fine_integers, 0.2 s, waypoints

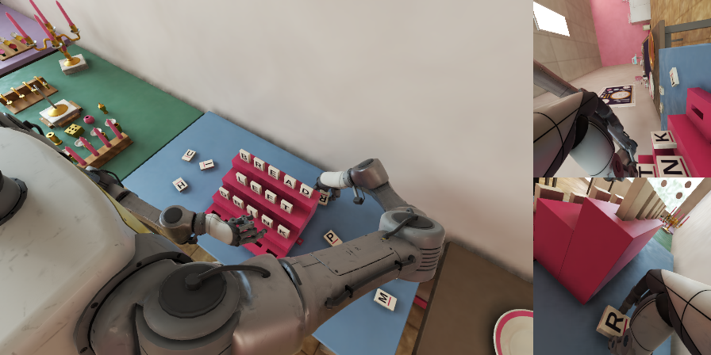R 620 -214 35, -1 0 -100, -17 98 1, 21, tips 14 23 134, 17 74 135, 7 47 71, -11 44 63. L 336 -109 162, 85 -38 -38, 24 90 -36, 36, tips 13 -15 134, 16 -86 135, 7 -47 80, -11 -44 71. Base. Camera 133 -308 852, 44 33 -83, 58 -81 -2
61981,-21364,3461,2736,-31200,-87,2101,1412,2341,13393,1682,7402,13528,730,4722,7098,-1122,4431,6311,33582,-10861,16214,254,19978,-5308,3593,1268,-1462,13407,1622,-8626,13520,704,-4723,7985,-1089,-4368,7071,0,0,0

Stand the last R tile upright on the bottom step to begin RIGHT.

61765,-23811,4140,2452,-31083,132,654,1509,4005,13068,1795,5775,13092,730,4822,6798,-1121,4508,6111,34728,-5425,18361,1389,21499,-7213,3539,1220,-1479,13404,1614,-8582,13521,705,-4726,8000,-1088,-4372,7158,-1,-7,2
